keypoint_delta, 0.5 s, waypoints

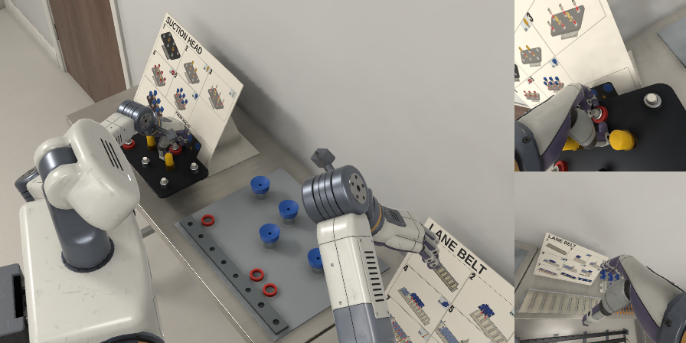R 180 926 736, 0 100 0, 96 0 28, 96, tips 15 -12 123, 21 106 124, 4 106 125, -13 107 122, -28 104 102. L -267 1394 1498, 0 100 0, -59 0 -80, 19, tips 17 -23 106, 17 -70 107, 6 -44 66, -10 -41 59, -22 -40 53. Base. Camera 1445, -2 70 71, 100 3 0

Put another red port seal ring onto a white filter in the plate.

R500500501t500500500 L500500500497500496503500504t499504499i499497500m500499500r500500500l501500500 B500500500
